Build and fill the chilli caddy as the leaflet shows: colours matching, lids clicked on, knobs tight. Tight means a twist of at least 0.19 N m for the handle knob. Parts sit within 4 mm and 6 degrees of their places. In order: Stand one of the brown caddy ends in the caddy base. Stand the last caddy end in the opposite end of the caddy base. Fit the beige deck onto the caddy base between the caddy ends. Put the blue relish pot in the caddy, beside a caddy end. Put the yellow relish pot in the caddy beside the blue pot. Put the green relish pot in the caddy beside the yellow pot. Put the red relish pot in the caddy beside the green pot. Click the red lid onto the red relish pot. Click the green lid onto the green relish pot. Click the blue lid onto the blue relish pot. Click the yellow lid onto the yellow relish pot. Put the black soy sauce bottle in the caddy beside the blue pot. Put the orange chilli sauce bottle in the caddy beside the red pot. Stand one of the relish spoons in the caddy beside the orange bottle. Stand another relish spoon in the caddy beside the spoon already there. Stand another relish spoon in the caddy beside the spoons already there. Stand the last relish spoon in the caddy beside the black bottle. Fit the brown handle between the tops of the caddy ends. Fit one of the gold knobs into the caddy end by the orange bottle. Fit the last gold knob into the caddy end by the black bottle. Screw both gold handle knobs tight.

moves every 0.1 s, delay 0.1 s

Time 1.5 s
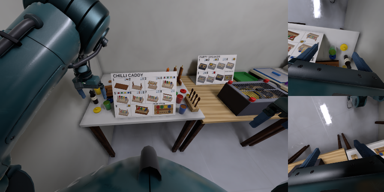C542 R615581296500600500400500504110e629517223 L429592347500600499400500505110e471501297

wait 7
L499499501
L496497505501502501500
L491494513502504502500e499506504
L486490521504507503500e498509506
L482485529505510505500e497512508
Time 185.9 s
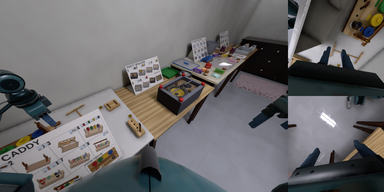C542 R615582296500600500400500504110e629519223 L399594313499600499412500547034e363537248

L556497532501475500500e516483558
L556496532501474500500
L556494532501473500500
L558495529501473499500
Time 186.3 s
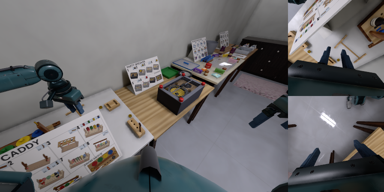C542 R615582296500600500400500504110e629519223 L423592326499600499401499512034e372530272

L559497525501473499500
L560503518501473499500e537491545
L562509510500474499500e539494541
L561515501500475499500e538498535
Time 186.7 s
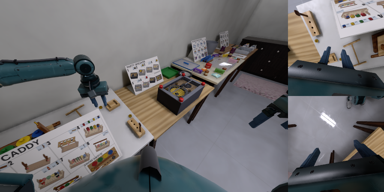C542 R615582296500600500400500504110e629519223 L449593333499600499404499473034e388527292

L560520493501477499500
L557524487501479500500
L556527483501481500500
L554529481501485499500e543513523
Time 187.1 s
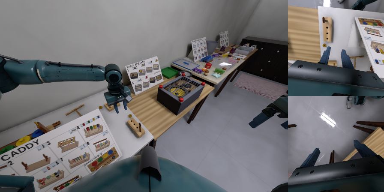C542 R615582296500600500400500504110e629519223 L474603328499600500417499445034e405530305

L551527481500490499500e542512519
L540522484e534510513
L528516489
L514508495
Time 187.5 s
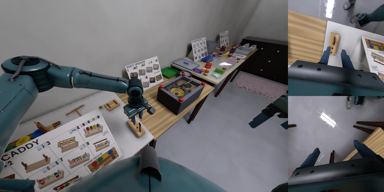C542 R615581296500600500400500504110e629519222 L491612321499600500422499438034e420533311

L505502498
hold
hold
hold
L499507502
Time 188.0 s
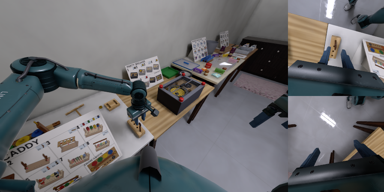C542 R615581296500600500400500504110e629519222 L492612321500600500422500438034e422534311

L498515504500499499500
L499520503
L499521502
L500519500
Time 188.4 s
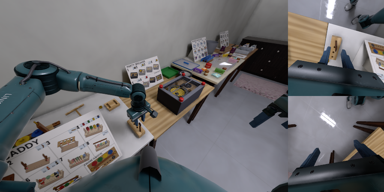C542 R615581296500600500400500504110e629519222 L492619322501600499422500437034e422539311

L500515500
L500508500
hold
L500500500
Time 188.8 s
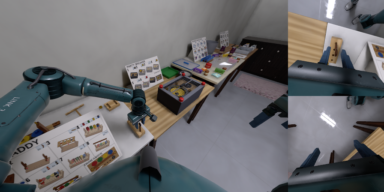C542 R615581296500600500400500504110e629519222 L492624322501600500422500437034e422541311

L500500500500500500466
hold
hold
hold
hold
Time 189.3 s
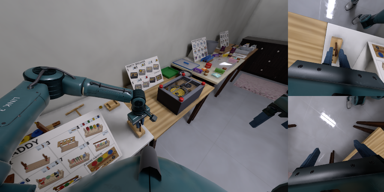C542 R615581296500600500400500504110e629519222 L492624322501600500422500437011e422541311

hold
hold
hold
L500487500
L500472500
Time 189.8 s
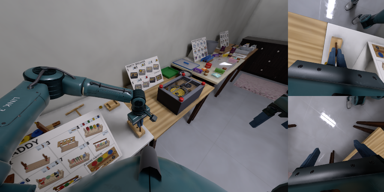C542 R615581296500600500400500504110e629519222 L492624322501600500422500437006e422541311

L499457502e493473498
L496450504500501500500
L486452516500505501500
L473462527500510501500
